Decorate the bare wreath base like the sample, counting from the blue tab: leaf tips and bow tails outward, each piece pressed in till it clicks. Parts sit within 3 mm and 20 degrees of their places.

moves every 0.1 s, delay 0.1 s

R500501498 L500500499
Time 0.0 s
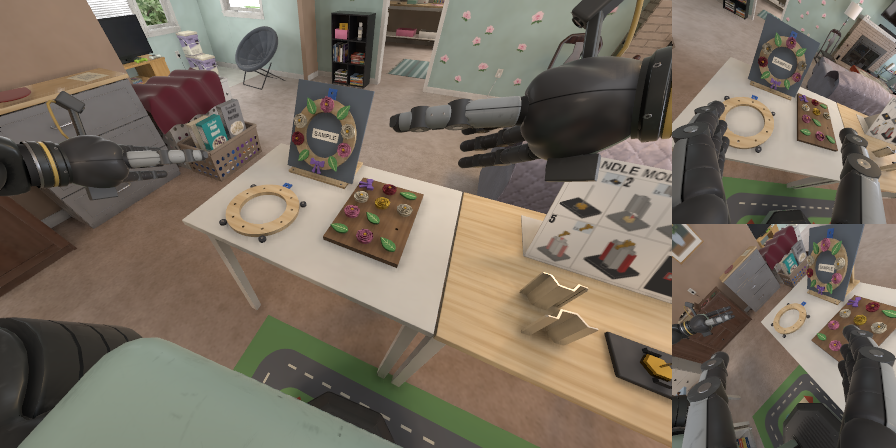C548 R534537319439549562579542545126t500425645i523574647m500574647r477574647e637540251 L425564348549542576586466463126t500576645i523426647m500426647r477426647e365569230

R500499498t500503500i500496500m500496500r500496500
R501497499t500507500i500493500m500493500r500493500
Rt500510500i500490500m500490500r500490500 L501501498
Rt500511500i500490500m500490500r500490500
R500500498t500509499i500490499m500490499r500490499
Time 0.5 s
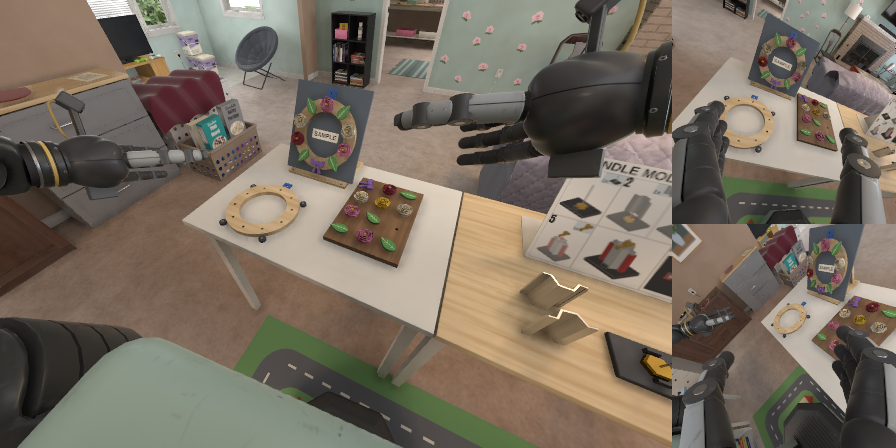C548 R534536319439550562579542545114t500433646i523565647m500565647r477565647e637539251 L425564348549542576586466463126t500576645i523426647m500426647r477426647e365569230

Rt500507499i500490499m500490499r500490499
Rt500506500i500489500m500489500r500489500
Rt500506500i500489500m500489500r500489500
Rt500507500i500489500m500489500r500489500
R501501498t500509500i500488500m500488500r500488500
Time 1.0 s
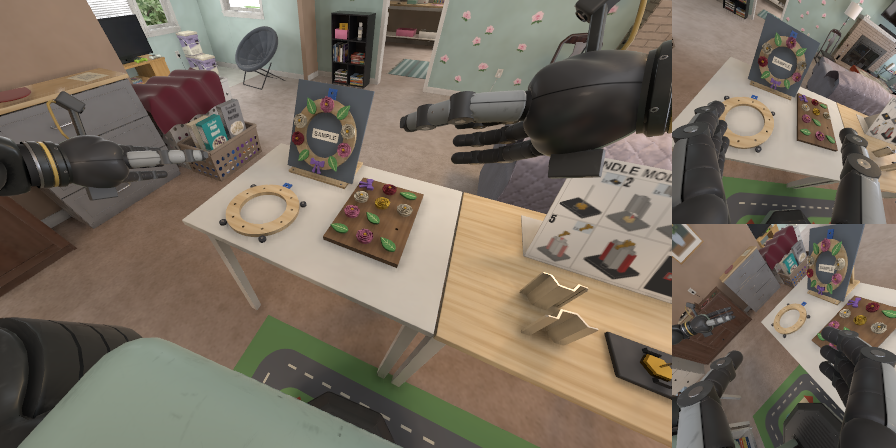C548 R534536319439549562579542545088t500443645i523548647m500548647r477548647e637539251 L425564348549542576586466463126t500576645i523426647m500426647r477426647e365569230

R501501497t500509500i500488500m500488500r500488500
Rt500510500i500488500m500488500r500488500
Rt500510500i500490500m500490500r500490500
Rt500510500i500495500m500495500r500495500
Rt500510500i500496500m500496500r500496500
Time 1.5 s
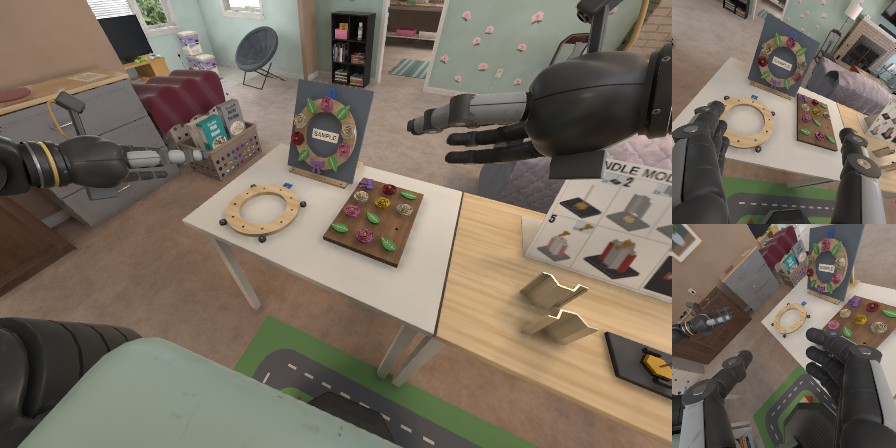C548 R534536318439549562579542545060t500455645i523532647m500532647r477532647e637539251 L425564348549542576586466463126t500576645i523426647m500426647r477426647e365569230

Rt500510500 L500500499
R501498499t500503500i500499500m500499500r500499500 L500497499
R501494499t500510498i500494499m500494499r500494499e500492500 L500493499e499492502
R500489498t500502499i500499500m500499500r500499500e500486500 L501489499e500486501
R500485498t500505500e500482500 L501485498e500482500
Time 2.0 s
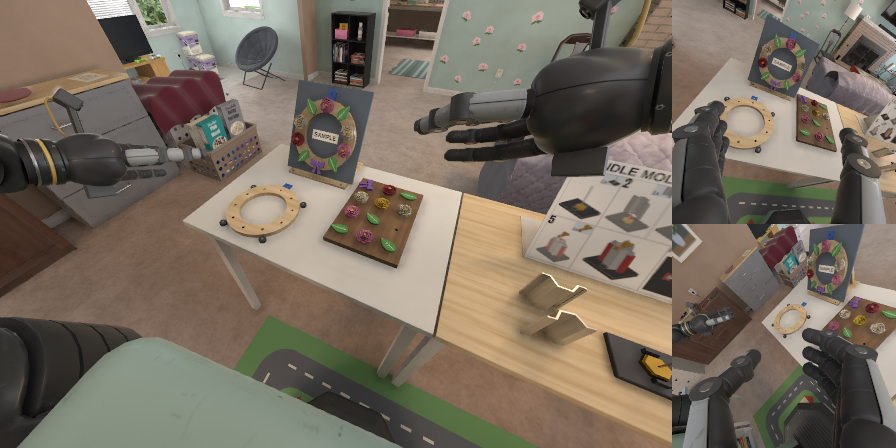C548 R534536319439549562579542545044t500466645i523528646m500528646r477528646e637540251 L425563348549542576586466463126t500576645i523426647m500426647r477426647e365569231

R500482498i500502500m500502500r500502500e499480501 L500482498e499480501
R501478499e498478502 L500478499e499479504
R501475499i500501500m500501500r500501500e498476502 L501475499e499477505
R500478499e499476501 L501477499e499477502
R500480498e499477500 L500479498e499478502
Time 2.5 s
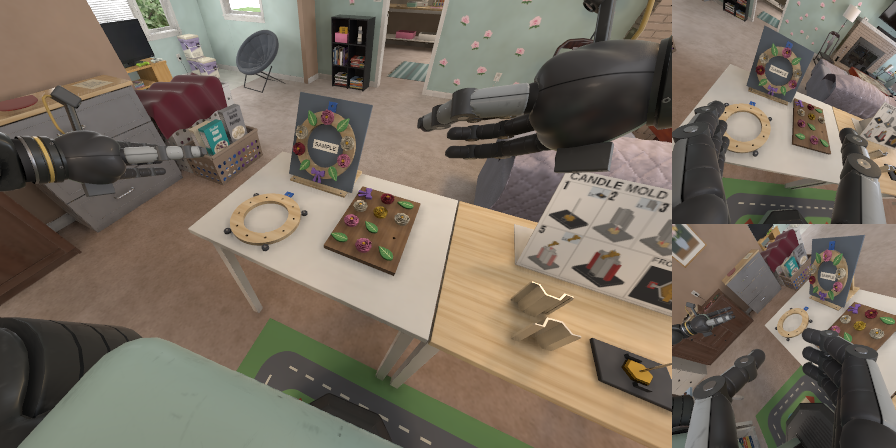C548 R534534319439549562579542545043t500469645i523529646m500529646r477529646e637538251 L425562348549542576586466463126t500576645i523426647m500426647r477426647e365568231

R501482498e500480500 L500481498e499480502
R501482498e500480500 L501482499e500480501
R500480498e500478501 L501480499e500478502
R500478498e499476501 L500478499e499477502
R501480498e499478500 L500480498e499478501
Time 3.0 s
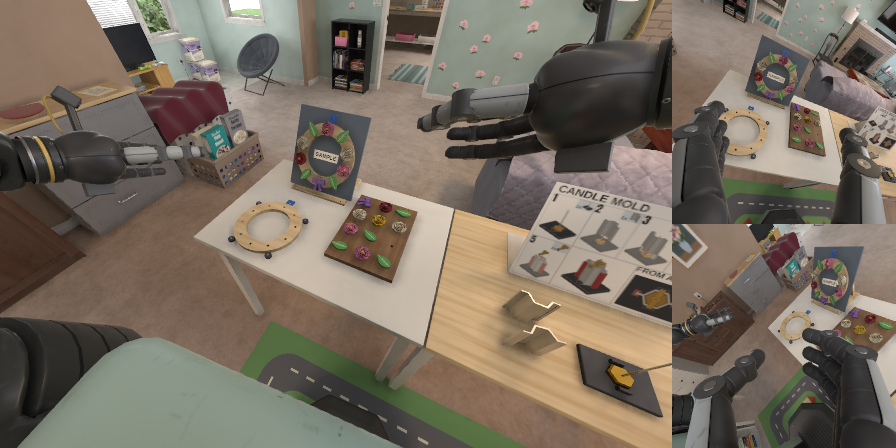C548 R534534318439549562579542545042t500469645i523529646m500529646r477529646e637539251 L425562348549542576586466463126t500576645i523426647m500426647r477426647e365569231

R501484499e500481500 L501483498e500481501
R501482499e500480501 L501481498e500480502
R500479498e500477501 L501479499e500477502
R500478498e499476500 L500479499e499476501
R500481498e499479500 L500481498e499480501
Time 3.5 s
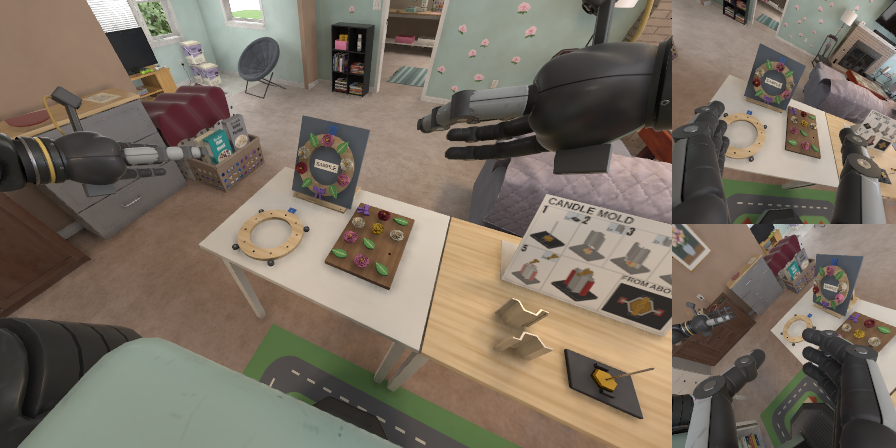C548 R534535318439549562579542545042t500469645i523529646m500529646r477529646e637539251 L425562348549542576586466463126t500576645i523426647m500426647r477426647e365570231

R501484498e500482501 L500484498e500483502
R501481498e500480501 L501481499e499480502
R501481499e500479500 L501480499e499478502
R500482499e500480500 L501482498e499480502
R500484498e499482501 L500483498e500482502
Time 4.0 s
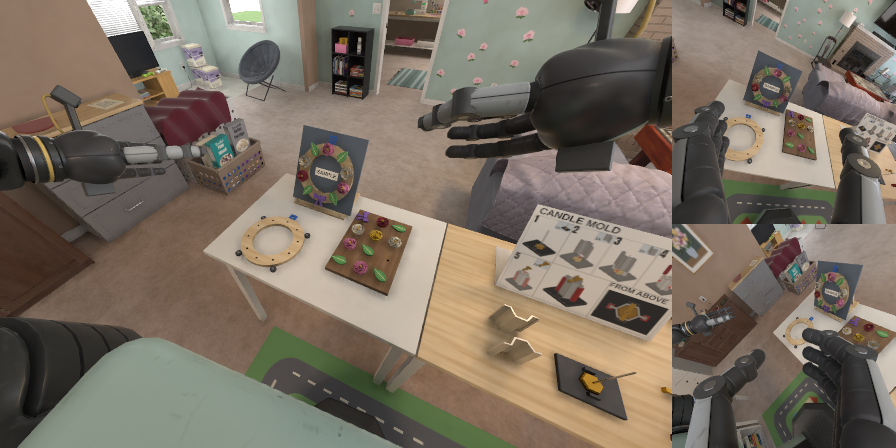C548 R534534319439549562579542545042t500469645i523529646m500529646r477529646e637539251 L425562348549542576586466463126t500576645i523426647m500426647r477426647e365569231

R500484498e500482501 L500483499e500482501
R501481498e500479500 L500481499e500479502
R501480498e500477500 L501480498e500478501
R501478498e499476501 L501478498e499476502
R501478498e499477501 L501478498e499476502
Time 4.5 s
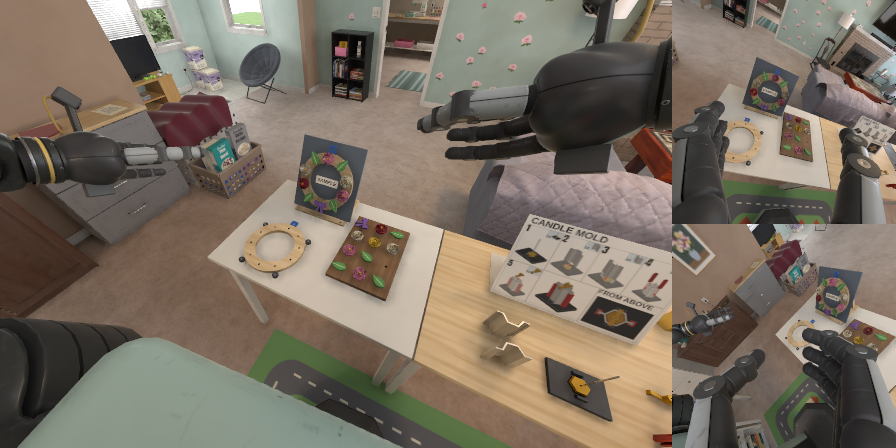C548 R534535318439550562579542545042t500469645i523529646m500529646r477529646e637539251 L425562348549542576586466463126t500576645i523426647m500426647r477426647e365570231

R500480498e499478500 L500480499e499478502
R500483499e500480500 L500482499e500481502
R501485499e501481500 L501485498e500481500
R501489498e501485500 L501489498e501483499
R501493498e500490500 L501493498e500489500
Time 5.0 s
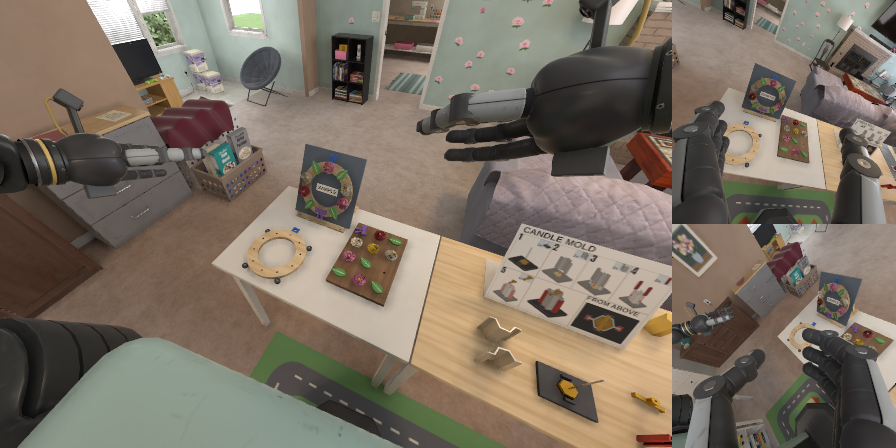C548 R534536319439550562579542545042t500469645i523529646m500529646r477529646e637540251 L425563348549542576586466463126t500576645i523426647m500426647r477426647e365570231

R501496498 L500496498
hold
hold
hold
B501501501
B504506502
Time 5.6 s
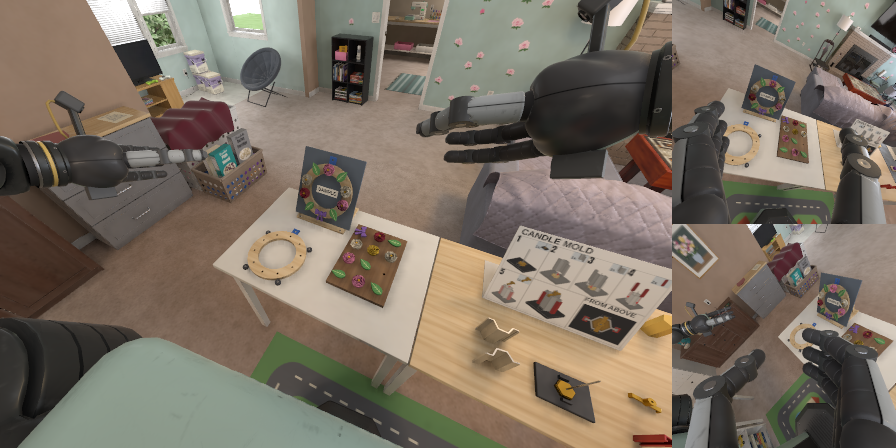C548 R534536318439550562579542545042t500469645i523529646m500529646r477529646e637539250 L425563348549542576586466463126t500576645i523426647m500426647r477426647e365569230

B509514505
B515522507
R495502504 B520528510
B525535512
B528541515
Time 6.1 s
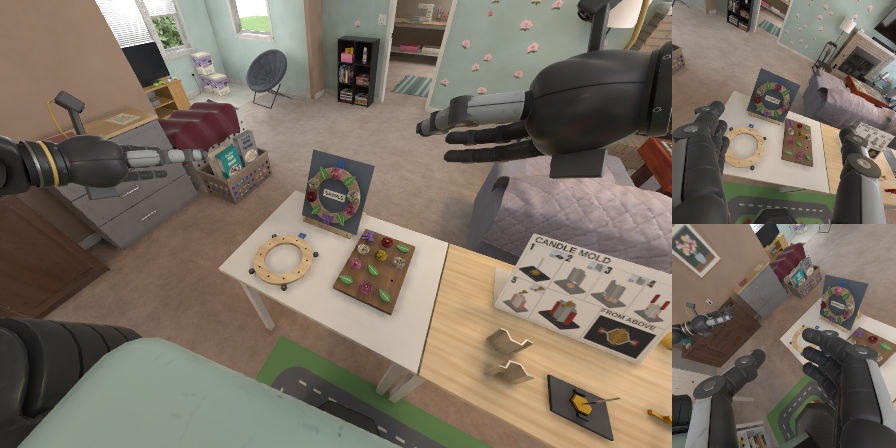C547 R534536319439549562579542545042t500469645i523529646m500529646r477529646e634539255 L425563348549542577587466463126t500576645i523426647m500426647r477426647e363569233

B532546516
B534550518
B537554519
B538556520
B539557520
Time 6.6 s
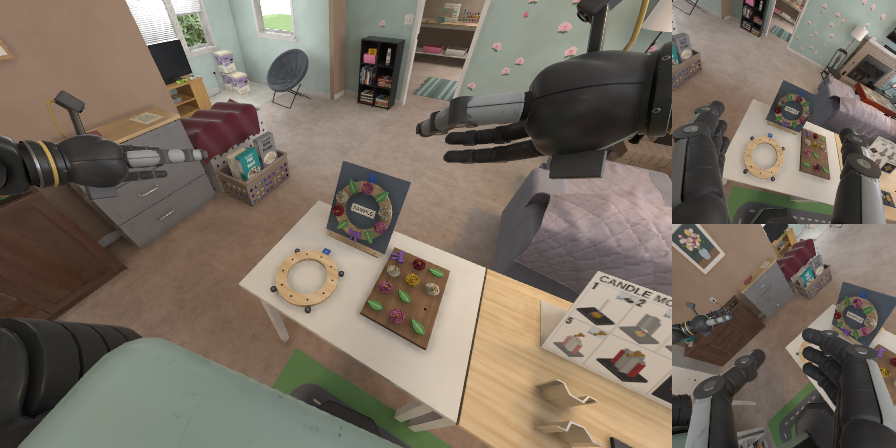C548 R534536319439549562579542545042t500469645i523529646m500529646r477529646e636539251 L425563348549542577587466463126t500576645i523426647m500426647r477426647e364569231

B538557520
B538556520
B537554519
B535551518
B532547517
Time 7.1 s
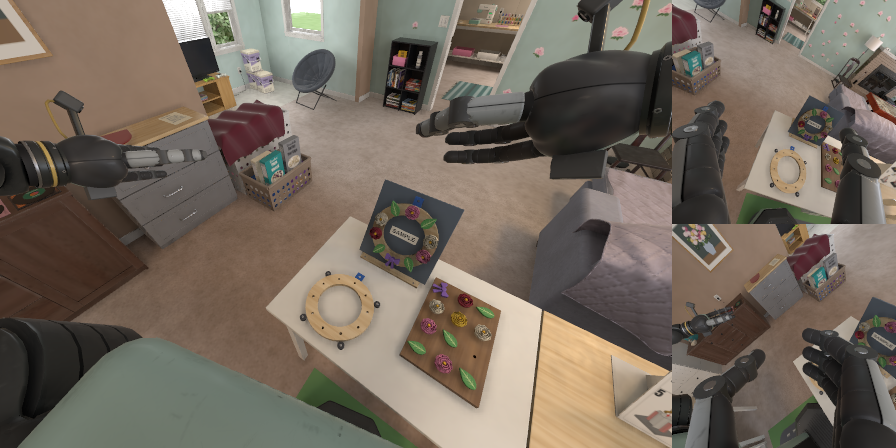C548 R534536318439550562579542545042t500469645i523529646m500529646r477529646e637539250 L425564348549542576586466463126t500576645i523426647m500426647r477426647e366569230

B529542515
B525536513
L503499496 B521530511
B516522508
B511515505
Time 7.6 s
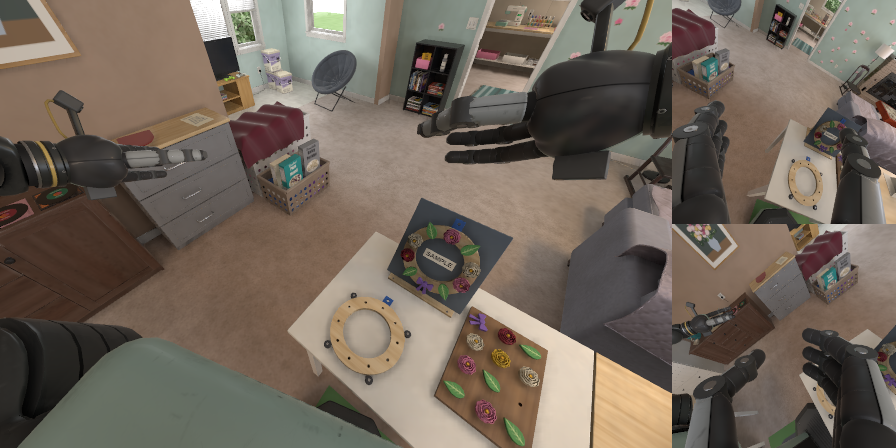C548 R535536318439550562579542545042t500469645i523529646m500529646r477529646e638539249 L425564347549542576586466463126t500576645i523426647m500426647r477426647e366569229

B505508503
hold
hold
hold
hold
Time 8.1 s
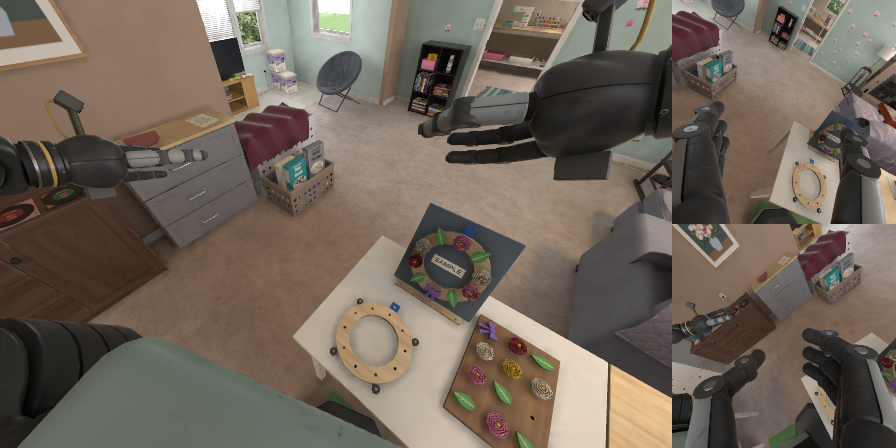C548 R535536318439549562579542545042t500469645i523529646m500529646r477529646e638539250 L425563347549542576586466463126t500576645i523426647m500426647r477426647e365569230

hold
hold
hold
hold
hold
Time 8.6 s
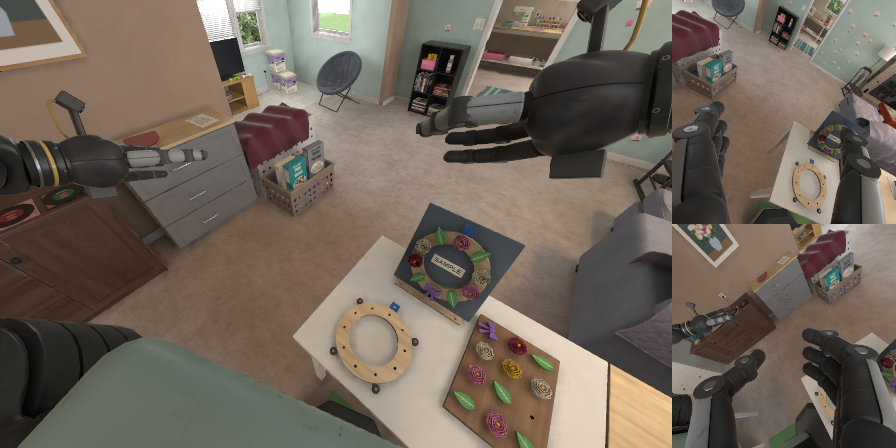C548 R534536318439550562579542545042t500469645i523529646m500529646r477529646e637539250 L425564348549542576586466463126t500576645i523426647m500426647r477426647e365569230

hold
R502502501499501501500
R507507510495504504500
R517516523490510509500e502509499
R531529538483518515500e505515496
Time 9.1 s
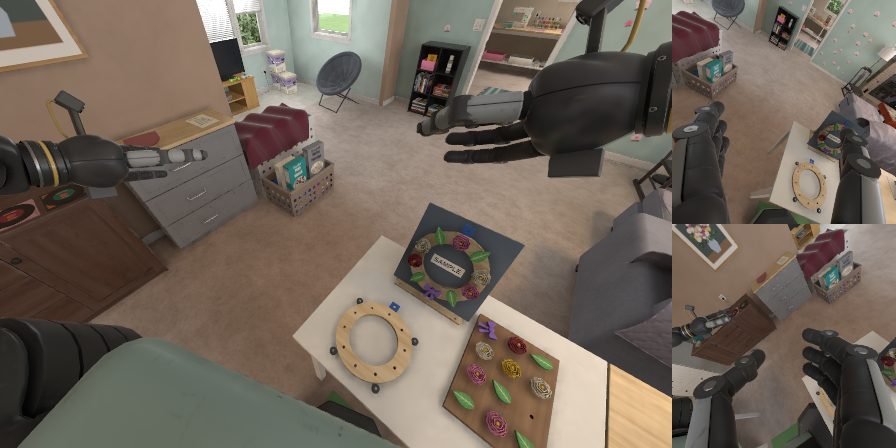C548 R535537320439550562579545541042t500469645i523529646m500529646r477529646e637540251 L425563348549542576586466463126t500576645i523426647m500426647r477426647e365569231

R547546549477525519500e506520494
R564568556471532522500e507524492
R580593555468539524500e507528488
R595618544466546523500e508532486
R610642523465551520500e507532482
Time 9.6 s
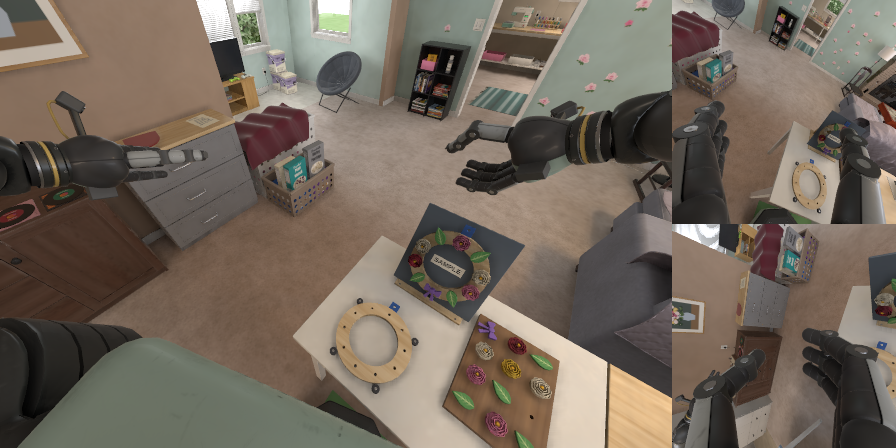C548 R563567348452560564560576475042t500469645i523529646m500529646r477529646e640552247 L425564348549542576586466463126t500576645i523426647m500426647r477426647e365569230

R616654494466553514500e506530478
R619660462467553508500e504529479
R615652432470551503500e504525476
R604631413474546498500e503520476
R589606405478540494500e502517478
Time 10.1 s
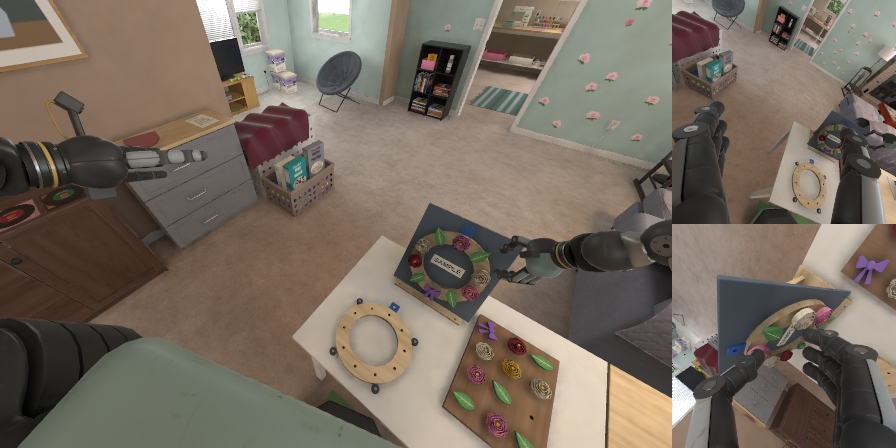C548 R625649340490589545482543411043t500469645i523529646m500529646r477529646e643568236 L425563347549542576586466463126t500576645i523426647m500426647r477426647e365569230

R572579409482532492500e501512482
R552554426486523493500
R530530453491514495500
R512512479
hold
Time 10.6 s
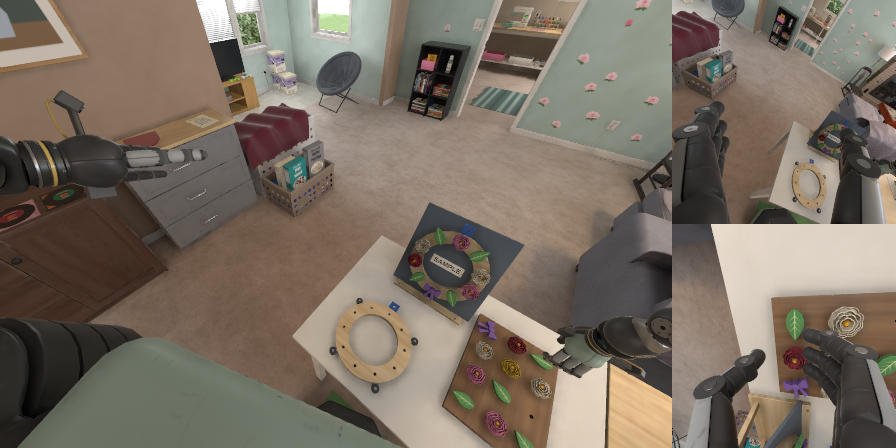C548 R660687299516598515440521423042t500469645i523529646m500529646r477529646e643575228 L425563348549542576586466463126t500576645i523426647m500426647r477426647e365569231

hold
R499500500
hold
hold
R499501500
hold
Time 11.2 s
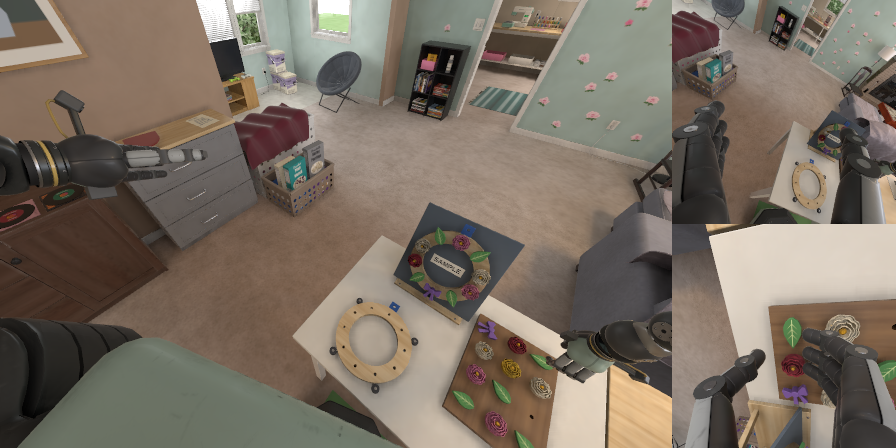C548 R661688298517598514440521423042t500469645i523529646m500529646r477529646e643575227 L425563348549542576586466463126t500576645i523426647m500426647r477426647e365569230

R499500500
hold
hold
hold
R500504499498500502500
R500506500496500505500
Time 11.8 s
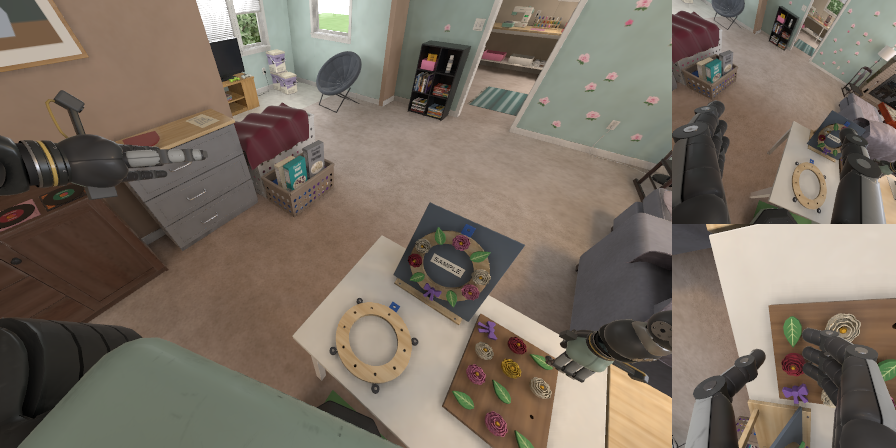C548 R661688298517598514440521423042t500469645i523529646m500529646r477529646e643575227 L425563348549542576586466463126t500576645i523426647m500426647r477426647e365569230

R500508501495500507500
R501509500494500507500
R501509499494500507500
R500507500495500506500
R499505500496500505500
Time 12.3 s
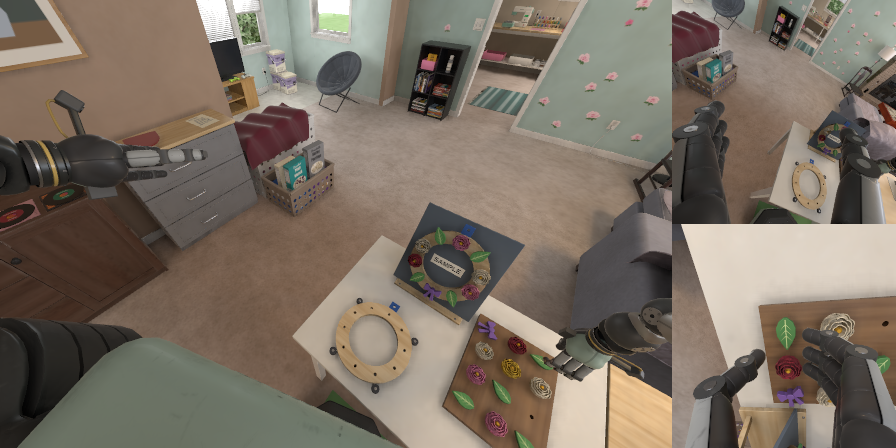C548 R661692298505600504438506422042t500469645i523529646m500529646r477529646e641578236 L425563348549542576586466463126t500576645i523426647m500426647r477426647e365569230

R500504499498500503500
R500503499499500501500
R499503499
hold
R500501498500500500500
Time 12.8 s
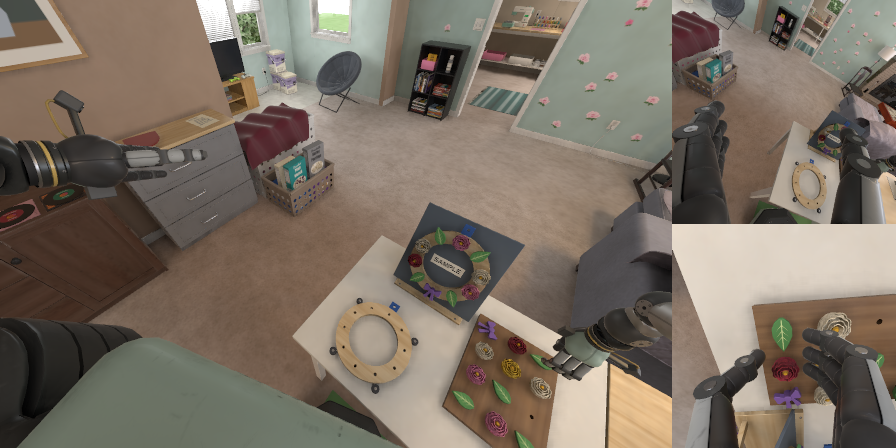C548 R661693298500600500438500422042t500469645i523529646m500529646r477529646e639580241 L425563348549542576586466463126t500576645i523426647m500426647r477426647e365569230

hold
hold
R501512500
R502523500
R502525500
R501520500
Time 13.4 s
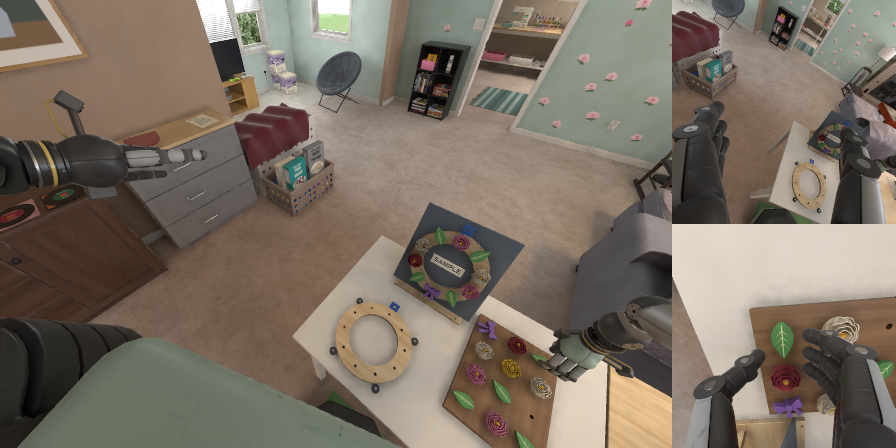C548 R662700298500600500438500422042t500469645i523529646m500529646r477529646e637583244 L425563348549542576586466463126t500576645i523426647m500426647r477426647e365569230

R501517500
R500515499
R500511499
R499508499
R500504499
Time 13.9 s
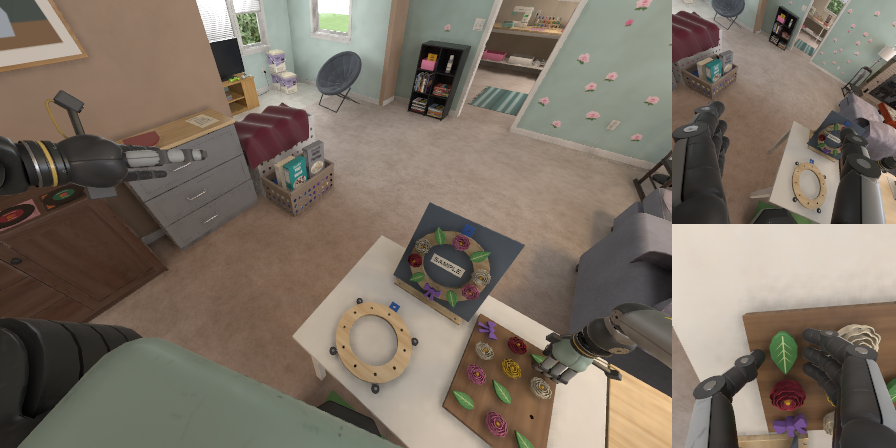C548 R662707298500600500438500422042t500469645i523529646m500529646r477529646e633589248 L425563348549542576586466463126t500576645i523426647m500426647r477426647e365569230

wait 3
Rt500504500i500497500m500497500r500497500
Rt500505500i500495500m500495500r500495500
Rt500505500
Rt500505500i500496500m500496500r500496500
Rt500505500i500496500m500496500r500496500
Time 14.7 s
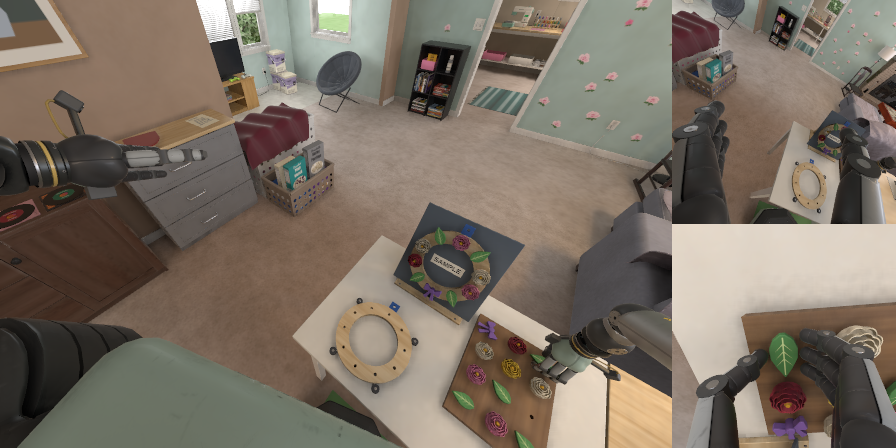C548 R662708298500600500438500422035t500473645i523526646m500526646r477526646e633589248 L425563348549542576586466463126t500576645i523426647m500426647r477426647e365569230

Rt500505500i500496500m500496500r500496500
Rt500501500i500496500m500501500r500496500
Ri500496500r500496500
Ri500496500r500496500
Ri500496500m500499500r500496500
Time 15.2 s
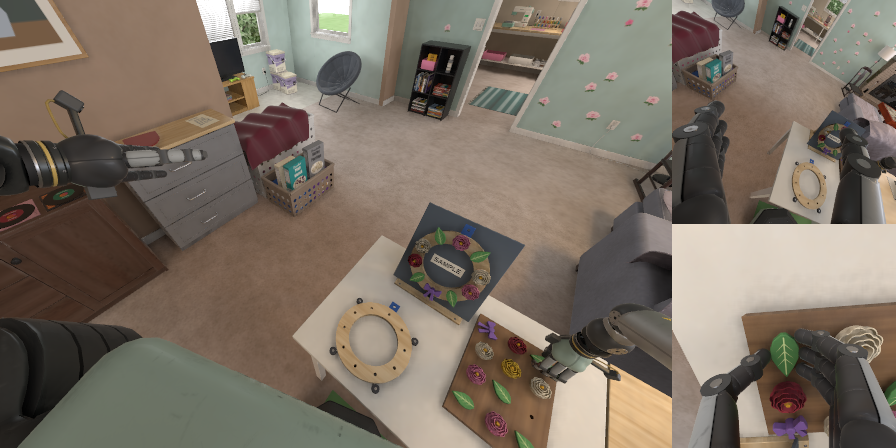C548 R662708298500600500438500422032t500476645i523520646m500525647r477520646e633589248 L425563348549542576586466463126t500576645i523426647m500426647r477426647e365569230

Ri500496500r500496500
Ri500500501r500495500
Rt500507498i500498499m500497499r500498499
Rt500520492i500491496m500491497r500493497
Rt500530486i500485494m500485495r500487494
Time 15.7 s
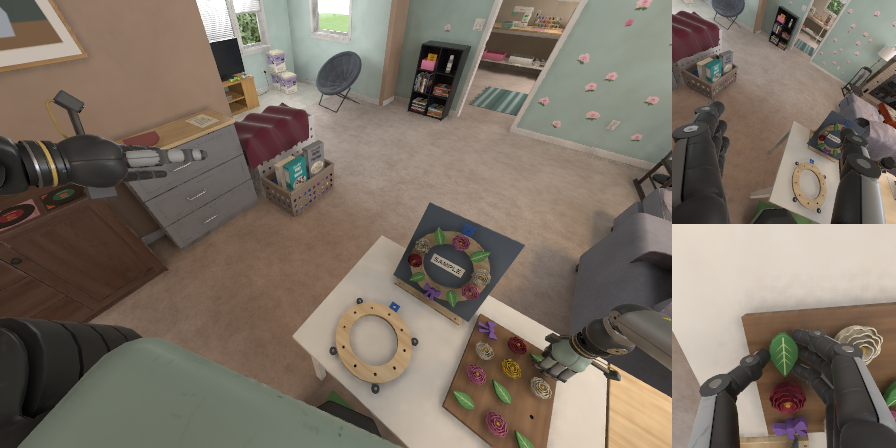C548 R662708298500600500438500422031t500475645i523518647m500524647r477516647e633589248 L425563348549542576586466463126t500576645i523426647m500426647r477426647e365569230

Rt500524490i500489496m500488497r500489496
Ri500489496m500487497r500489496
Ri500488496r500488496
R500497499t500523490m500486496
R500492499t500524490
R500484499t500525489r500487495
